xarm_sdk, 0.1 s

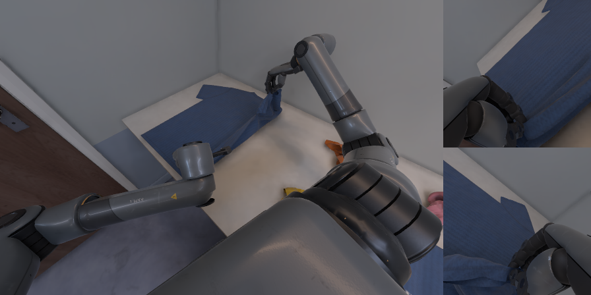R 521 -554 976, 1 0 -100, 98 20 0, 0, tips 18 48 119, 25 60 125, 6 57 124, -13 52 121. L 407 -96 882, 0 0 -100, -100 -8 0, 0, tips 18 -49 119, 25 -60 125, 6 -57 124, -13 -52 121. Base. Head -31 52. Camera 115 -40 1349, 53 -32 -78, -52 -85 0
right.set_servo_cartesian([520.8, -554.0, 976.1, 179.8, 0.3, 101.3])
right.set_gripper_position(0)
right.move_thumb(18.3, 48.4, 118.7)
right.move_index(24.7, 60.1, 124.8)
right.move_middle(5.6, 56.6, 123.7)
right.move_ring(-13.0, 52.4, 121.4)
left.set_servo_cartesian([407.0, -96.3, 882.3, -179.9, 0.0, -85.5])
left.set_gripper_position(0)
left.move_thumb(17.5, -49.3, 118.8)
left.move_index(24.7, -60.3, 125.1)
left.move_middle(5.6, -57.2, 124.0)
left.move_ring(-13.0, -52.0, 121.4)
base.move(0.0, 0.0, 0.0)
head.move(-31.4, 51.6)

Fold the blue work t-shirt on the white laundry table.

right.set_servo_cartesian([531.6, -551.7, 971.8, 181.2, 0.3, 101.8])
right.move_thumb(21.5, 70.0, 106.5)
right.move_index(22.7, 37.7, 114.6)
right.move_middle(5.6, 47.5, 119.4)
right.move_ring(-13.1, 52.3, 121.4)
left.set_servo_cartesian([410.6, -95.5, 881.2, -182.4, 0.0, -85.0])
left.move_thumb(21.1, -70.9, 106.5)
left.move_index(22.7, -36.3, 114.1)
left.move_middle(5.6, -47.0, 119.0)
left.move_ring(-13.2, -52.8, 121.4)
